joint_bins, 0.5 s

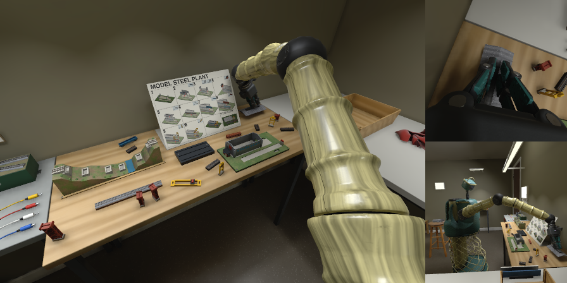R joints 116 24 9 51 123 59 89, 977 -637 72, 9 -54 -84, -99 -16 0, 13. Torso joints 531. Base. Head -22 38. Camera 131 -34 573, 73 -30 -61, -38 -93 0

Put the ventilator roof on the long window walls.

159 127 124 142 130 143 122 19 128 128 128 128 128 128
